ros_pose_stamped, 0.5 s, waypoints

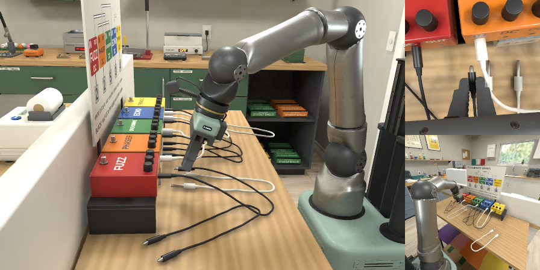R 511 235 78, 34 0 -94, -3 -100 -1, 9. Camera 536 941 409, -7 -93 -35, -100 7 3
pose: {position: {x: 0.5105, y: 0.2346, z: 0.0776}, orientation: {x: -0.985, y: 0.015, z: -0.174, w: 0.000}}
gripper: {position: 0.0093}

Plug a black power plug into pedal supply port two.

pose: {position: {x: 0.5151, y: 0.1569, z: 0.1213}, orientation: {x: -0.985, y: 0.004, z: -0.172, w: -0.001}}
gripper: {position: 0.0000}
